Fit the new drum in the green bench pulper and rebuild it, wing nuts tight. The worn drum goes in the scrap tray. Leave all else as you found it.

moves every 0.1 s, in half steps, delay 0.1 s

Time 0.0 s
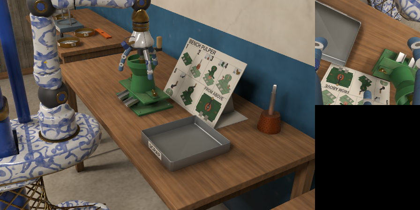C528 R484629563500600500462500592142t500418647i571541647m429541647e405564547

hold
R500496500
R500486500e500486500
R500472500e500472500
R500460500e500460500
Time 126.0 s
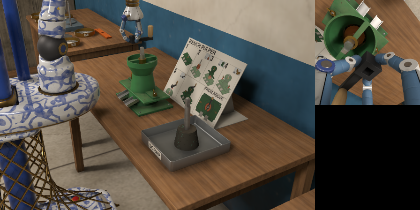C528 R474623640499600500437499578030t500480645i520511645m478512646e413530596

R534490476499506497500
R517496487
hold
hold
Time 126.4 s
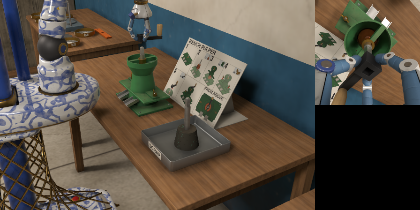C528 R482620634500600500441500581030t500480645i520511645m478512646e415531597

Rt500522488i468485480m533482478
hold
hold
R498510499503500497500
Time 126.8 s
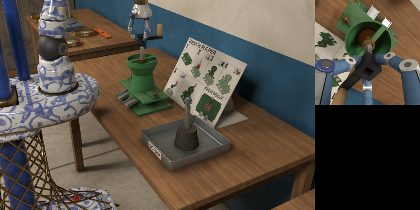C528 R482620634500600500441500581030t500480645i520512645m478512646e415531597

R498520499506498496500
R497526497506496494500
R499526497506496494500
R498522499
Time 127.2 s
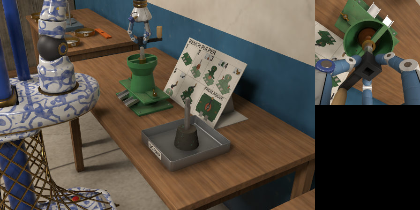C528 R481624633502600503440499580030t500480645i520512645m478512646e414531596

R500516500
R500516500
R498514499
R498508499
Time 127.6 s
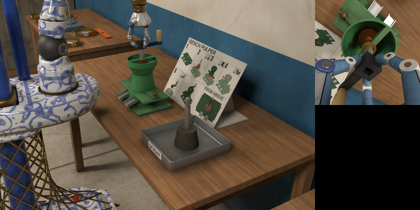C528 R481629633504600504439499579030t500480645i520512645m478512646e415531596

hold
hold
hold
R500510500
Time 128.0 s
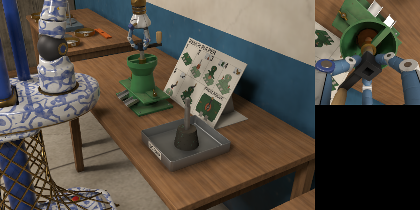C528 R481630633504600504439499579030t500480645i520512645m478512646e415531596

R501524498
R501530498
R500526500
R498514499
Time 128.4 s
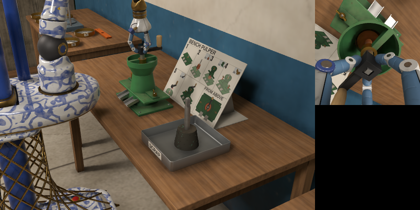C528 R481635633504600504439499579030t500480645i520512645m478512646e416532598

Rt499522489i469484480m533483478
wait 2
R500506500t500511495i483491492m519491491
Rt500500499i499500500m501500500
Rt500499500i501500500m499500500
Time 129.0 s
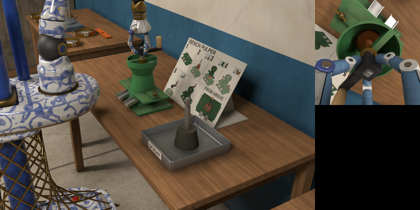C528 R481636633504600505439499579030t500480645i520512645m477512646e417532599

R500504500t500499500i501501500m499500500
R500486500t500498500i501501500m499500500
R498462499t500497500i501502500m499501500
R495436496t500489501i508505500m493504500
